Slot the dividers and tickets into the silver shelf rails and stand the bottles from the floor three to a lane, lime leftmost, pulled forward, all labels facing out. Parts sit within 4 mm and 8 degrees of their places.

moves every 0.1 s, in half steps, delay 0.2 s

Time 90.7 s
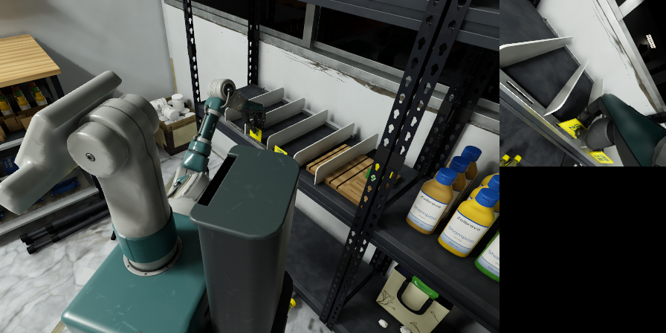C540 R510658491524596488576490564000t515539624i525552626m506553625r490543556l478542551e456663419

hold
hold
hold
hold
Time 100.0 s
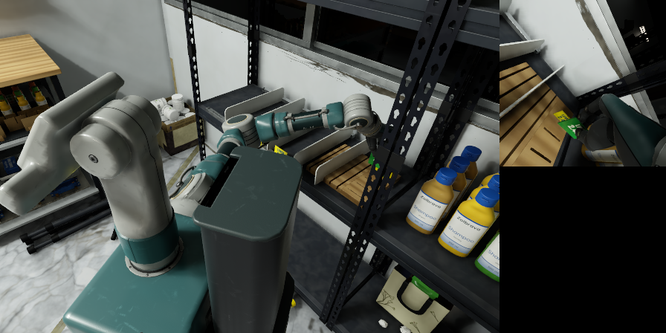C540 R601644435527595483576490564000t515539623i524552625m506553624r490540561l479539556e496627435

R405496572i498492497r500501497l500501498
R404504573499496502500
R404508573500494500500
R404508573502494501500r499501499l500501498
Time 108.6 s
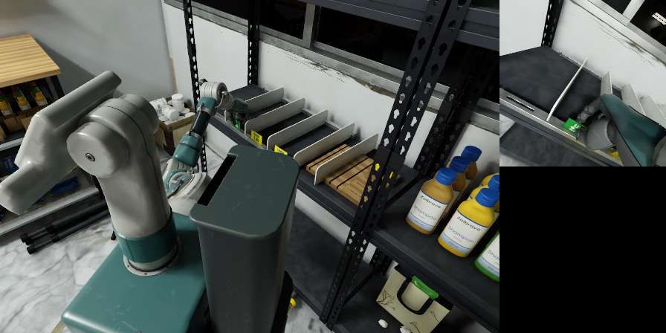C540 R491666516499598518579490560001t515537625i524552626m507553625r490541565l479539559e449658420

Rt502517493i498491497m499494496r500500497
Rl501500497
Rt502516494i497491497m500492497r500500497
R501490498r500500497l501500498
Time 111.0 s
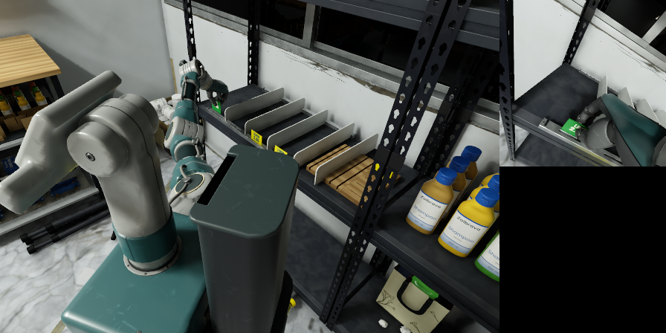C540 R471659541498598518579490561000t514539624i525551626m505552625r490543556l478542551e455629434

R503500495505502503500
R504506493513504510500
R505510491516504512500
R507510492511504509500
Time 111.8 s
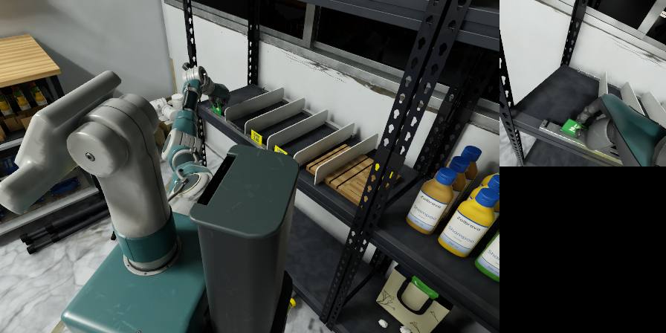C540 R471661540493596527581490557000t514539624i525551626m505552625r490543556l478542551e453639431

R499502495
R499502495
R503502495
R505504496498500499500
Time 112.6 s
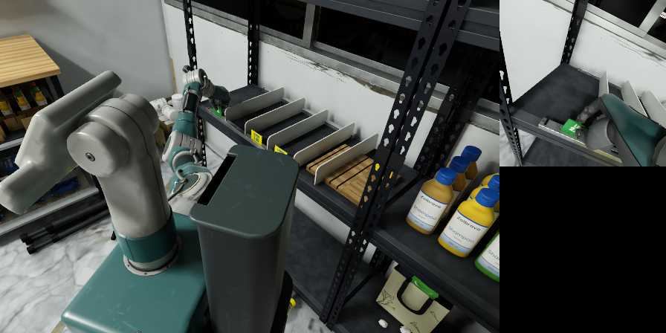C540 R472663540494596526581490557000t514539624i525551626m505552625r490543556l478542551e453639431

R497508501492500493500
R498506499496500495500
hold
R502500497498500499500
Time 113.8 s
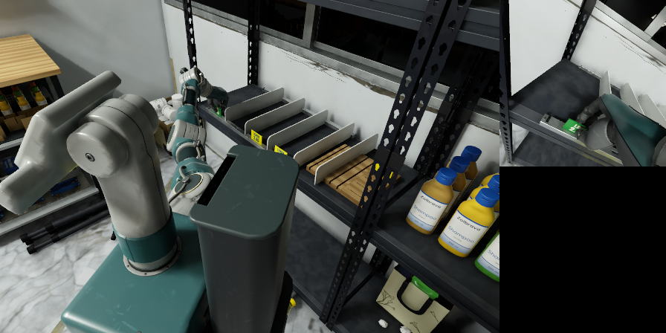C540 R471666541500598519581489558000t514537624i525552626m505553625r490543556l478542551e457631434

Rt500498500i500503500m500503500
Rt500494500i500509500m500507500r500498502l500499501
Rt501496500r500498506l501498505
Ri499506500m501505500r500500505l500499503
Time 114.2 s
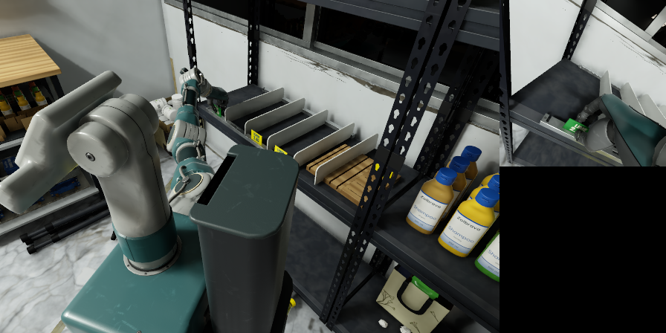C540 R471666541500598519581489558008t514534624i525556626m505557625r490542556l478542551e457632434

Rm501502500r500500503l501499505
R501486494r500500502l500499504
R501462494r500500502
R511440490501502498500r500500502
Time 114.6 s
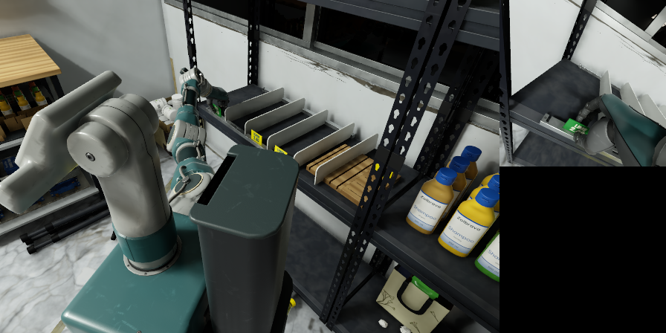C540 R471665541500598519581489558015t515532624i524562626m506562625r490541562l479540557e456632434

R533430480498504492500r500500502l501500501
R557442466496508484500r500500502l501500501
R583466453493514477500r500500502
R597488445492516474500
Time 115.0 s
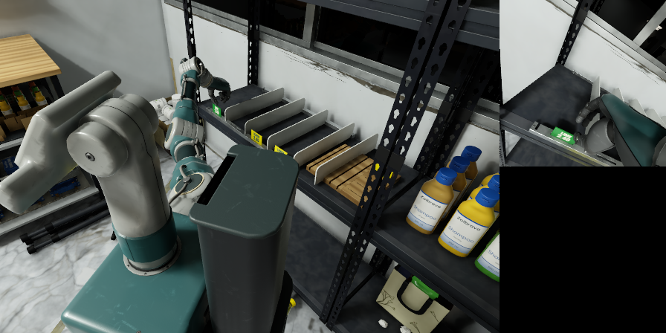C540 R477653537507598517582485556016t515532624i524562626m506562625r490541564l479539559e455631433

R603496442490514473500r500499501e519554491
R603498439489512475500
R602494437486510480500
R602490437486508485500
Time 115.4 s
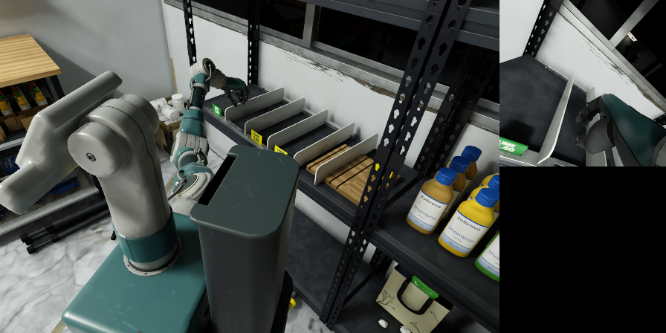C540 R496651527524597510583475549016t515532624i524562626m506562625r490540566l479539559e458640432

R602488437485506489500
R600488436483502493500
R598484435482502494500
R598482435481500496500
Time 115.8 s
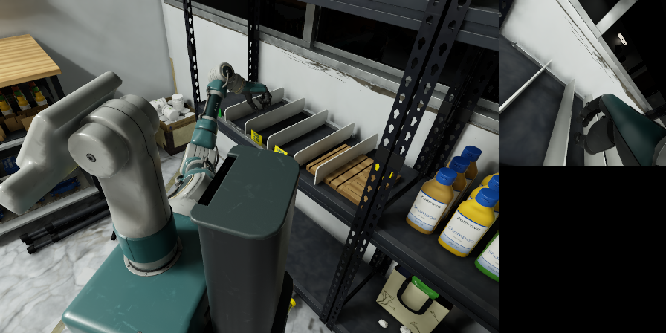C540 R518649512533594498583472548016t515532624i524562626m506562625r490540566l479539559e464649429

R597482434482498499500
R598482432481498501500
R598482432483498502500
R596482431485498503500
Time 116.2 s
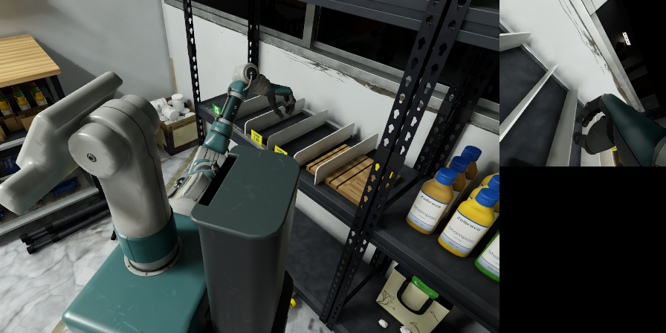C540 R539645497534593486582478552016t515532624i524562626m506562625r490540566l479539559e471652429

R596482431487498502500
R596484431489498503500
R597486429493496505500
R597488429495496504500
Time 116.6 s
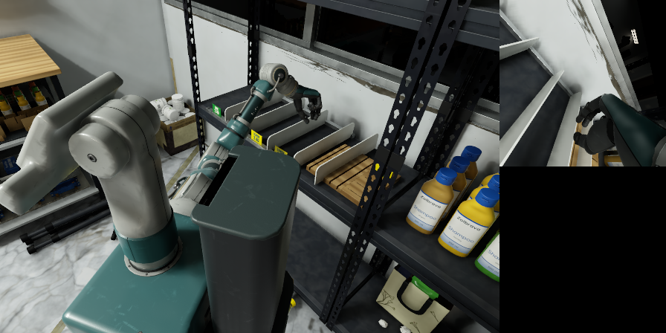C540 R562642480532592476582486556016t515532624i524562626m506562625r490540566l479539559e480648431

R595490428498496503500
R595490428502496504500
R595492428507496504500
R596496427507496504500
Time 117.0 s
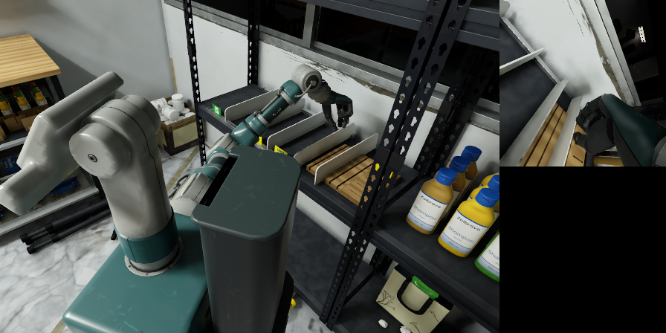C540 R583640464529593476580490559016t515532624i524562626m506562625r490540566l479539559e488641433

R594504427509494505500
R589514431509494505500
R580526438507496504500
R563538451505498503500
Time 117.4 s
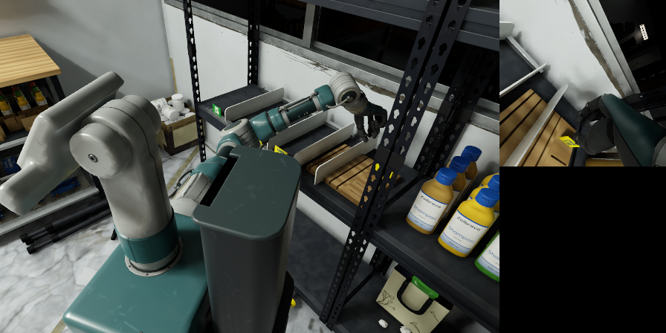C540 R603641449525595483578490561016t515532624i524562626m506562625r490540566l479539559e498628434

R544546465503498502500
R526544480
R513536489501500498500
R503524495e501490503
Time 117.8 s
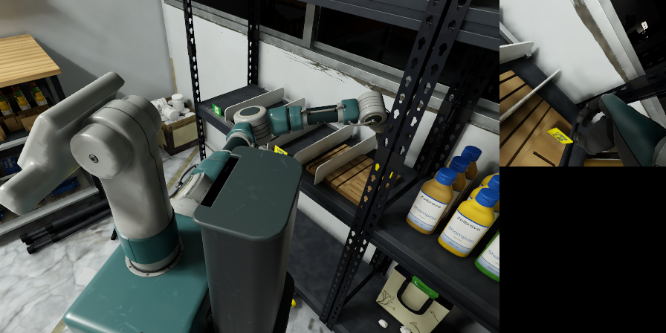C540 R614651441523596486577490563016t515532624i524562626m506562625r490540566l479539559e505619433

R499512497
hold
R498500499
hold
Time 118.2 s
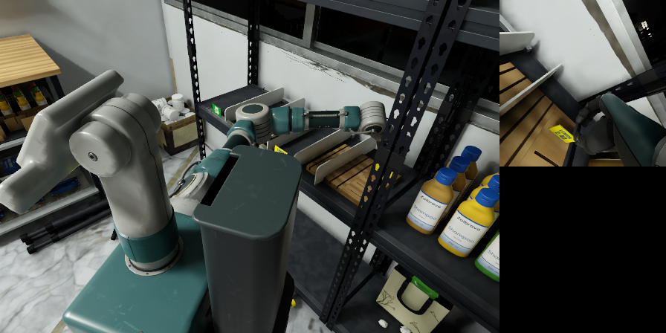C540 R615655440524596486578490562016t515532624i524562626m506562625r490540566l479539559e505618433

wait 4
R496498500
hold
hold
hold
R491520495500498500500
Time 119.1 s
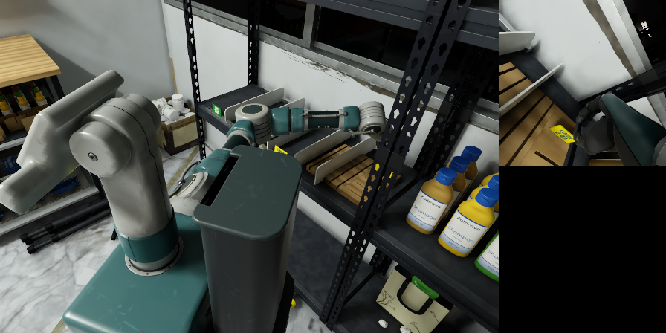C540 R614655440524596486578490562016t515532624i524562626m506562625r490540566l479539559e504618434

R488540493
R490546494
R495538497t500503500i500496500m500498500
R497520498t500505500i500494500m500495500
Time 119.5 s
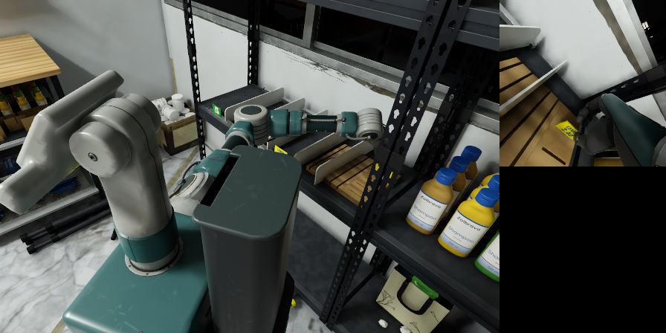C540 R613662440524596486577490563016t515532624i524562626m506562625r490540566l479539559e503619434

Rt500505500i500494500
Rt500505500i500493500m500495500
Rt500505500i500494500m500495500
Rt500505500i500495499m500495500
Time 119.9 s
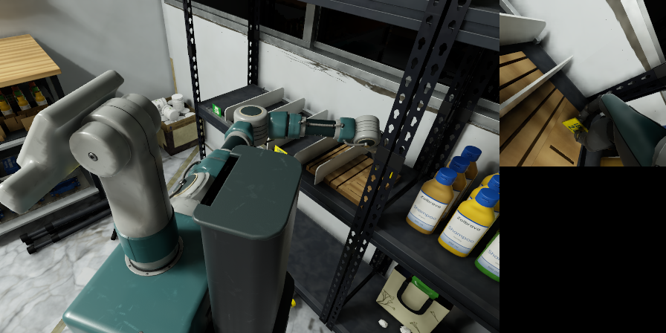C540 R613664439524596486577490563004t515537624i524556626m506557625r490540566l479539559e503620434

Rt500500499i500497499m500495500
Rt500507497i499495498m500498498r500500499
Rt501514495i498492497m499496497r500500497l500500497
Rt502519492i497491496m499495496
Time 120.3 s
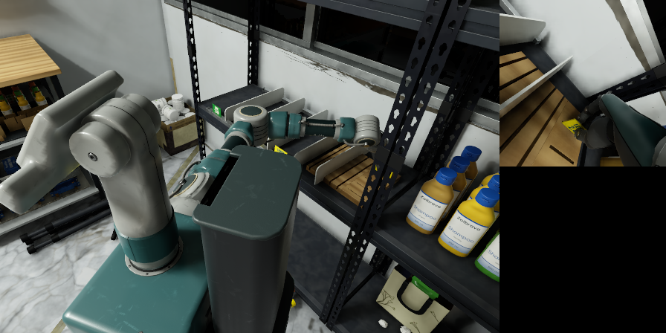C540 R613664440524596486577490563000t515538624i524552626m506553625r490540566l479539559e503620434

Rt502518493r500500497
Rt502517494i497490496r500500497l501501498
R498494499t502516494r500500497l501501498
R498472499r500500497l501501498
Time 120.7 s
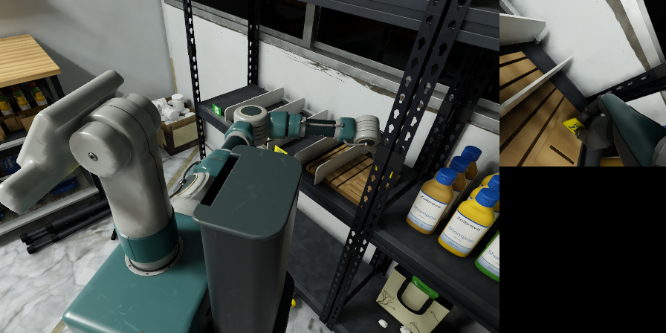C540 R613664440524596486577490563000t515540624i524553626m506553625r490540562l479540556e503620434

R497444498r500500497l500500498
R496414500
R487398506500498500500m500493497r500501498l500500498
R457412526500496500500
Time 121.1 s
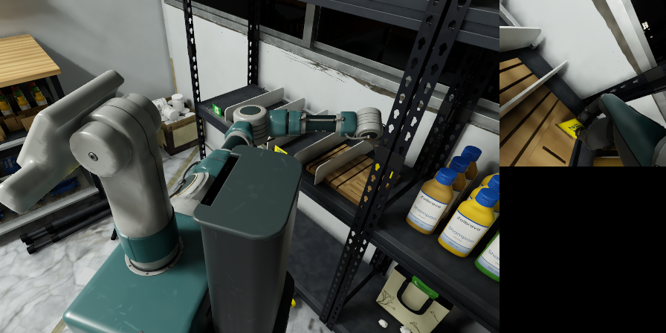C540 R613653440524596486577490563000t515540624i524552626m506554625r490540559l479540553e503619434

R425440549500496500500
R405472567500496500500r499501499l500501499
R399492570500494500500
R397504569500494500500
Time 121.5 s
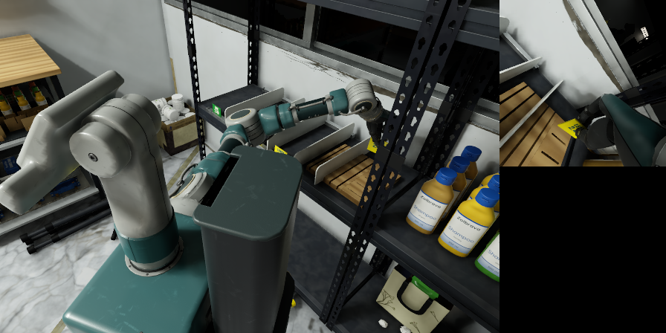C540 R599640449525596487575490565000t515540624i524552626m507554625r490541557l479541552e495626435

R398508568502496501500r500501499l500501499
R398510568502496501500
R396508567501494503500
R396506567
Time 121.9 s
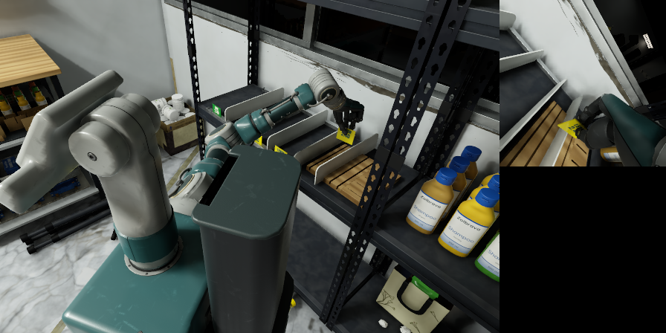C540 R578641465526596488573489568000t515540624i524552626m507554625r490542556l478542551e481638435

R397504565500496500500
R395504564500496500500
R396500562
R396498562
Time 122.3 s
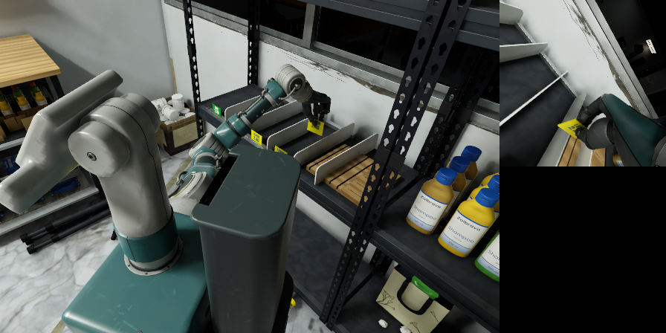C540 R555642480526596488571489570000t515540624i524552626m507554625r490542556l478542551e470644432

R396498562500498500500
R395496561500496500500
R394494558
R394496558501498503500
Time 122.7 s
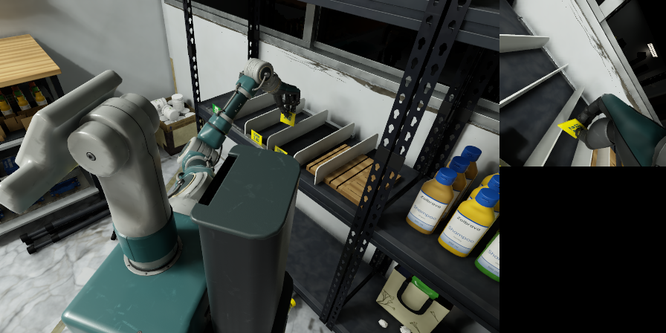C540 R533642495527596488570489571000t515540624i524552626m507554625r490542556l478542551e462645430

R395498557
R394500554502502501500
R395508550502504501500t504516494m499492496r500501500
R402522537502508501500
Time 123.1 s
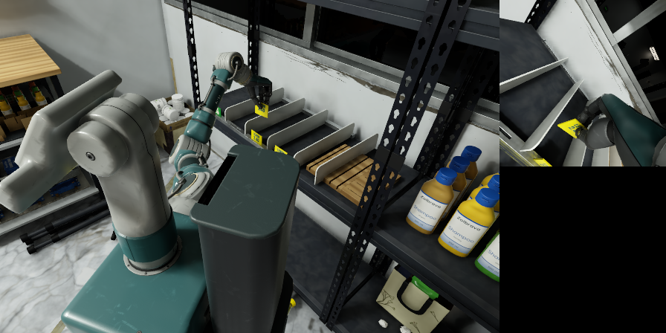C540 R512642507526596489569490571000t515540624i524552626m507554625r490542556l478542551e457643430

R414536524500512500500
R441550510500510500500
R467556501501508503500
R487548499
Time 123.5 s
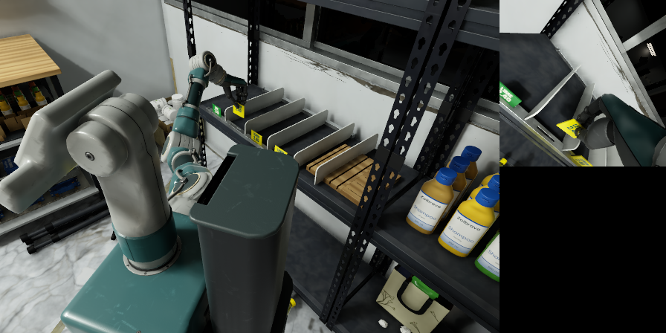C540 R491649515526596487575489566000t516540624i524552626m506554625r490543556l478542551e451640430

R497532498
R499518497500500500500
R499508497
hold
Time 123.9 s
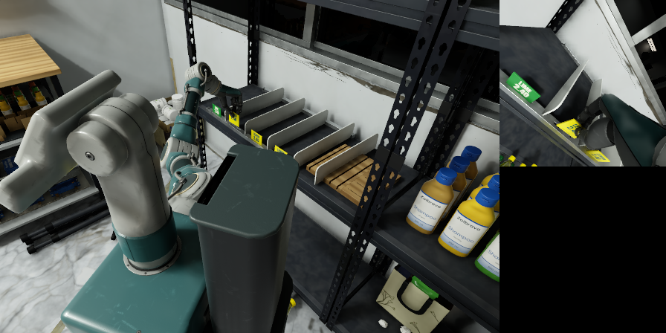C540 R489657515524596486576490564000t516540624i524552626m506554625r490543556l478542551e451644428

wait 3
R504498498
R505498496
hold
R502498497
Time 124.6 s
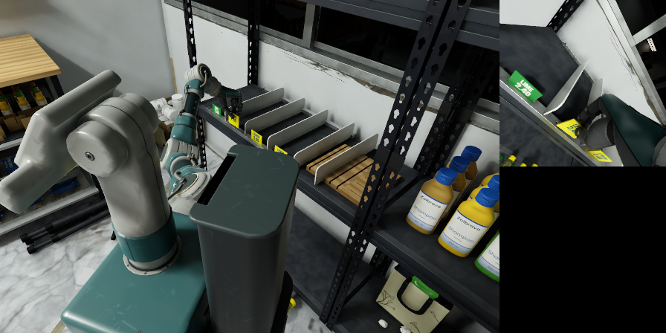C540 R489658515524596486576490564000t516540624i524552626m506554625r490543556l478542551e451644428

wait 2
R504498498503502502500
R508500498508508507500t502516494
R513502498511510509500
R513502498513510510500
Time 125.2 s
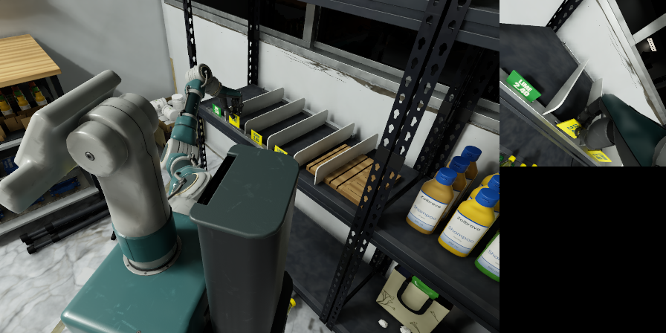C540 R490658515523597488577490563000t516540624i524552626m506554625r490543556l478542551e451644428

R508504498508508507500
R504506498
R503506499
hold
